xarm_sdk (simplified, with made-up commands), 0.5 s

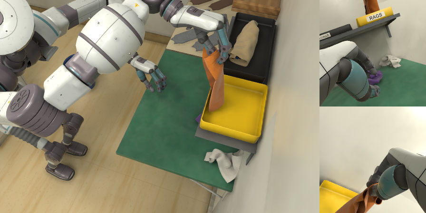R 939 43 1365, 50 -18 -84, 83 -15 53, 0, tips 17 48 154, 30 62 155, 5 64 156. L 686 183 938, 53 -32 -78, -81 8 -58, 30, tips 21 -33 153, 30 -83 155, 6 -83 155. Base. Camera 962 -535 1918, -19 53 -83, 95 32 -1
right.set_servo_cartesian([938.9, 43.1, 1364.9, 147.9, 4.2, 77.0])
right.set_gripper_position(0)
right.move_thumb(16.6, 48.0, 153.8)
right.move_index(29.9, 61.7, 154.6)
right.move_middle(4.8, 64.2, 156.1)
left.set_servo_cartesian([685.9, 183.0, 938.0, -143.4, -12.4, -104.5])
left.set_gripper_position(214)
left.move_thumb(20.8, -33.0, 153.1)
left.move_index(29.9, -83.4, 155.1)
left.move_middle(5.7, -83.4, 154.5)
base.move(0.0, 0.0, 0.0)

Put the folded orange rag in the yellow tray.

right.set_servo_cartesian([957.3, 42.8, 1349.6, 147.9, 4.2, 77.0])
right.move_thumb(22.9, 64.4, 149.0)
right.move_index(29.0, 52.0, 151.4)
right.move_middle(6.7, 56.1, 152.3)
left.set_servo_cartesian([685.9, 182.6, 938.0, -143.4, -12.4, -104.5])
left.set_gripper_position(216)
left.move_thumb(20.9, -32.8, 153.2)
left.move_index(29.8, -82.6, 155.0)
left.move_middle(5.7, -82.6, 154.4)
base.move(-0.1, 0.0, 0.0)
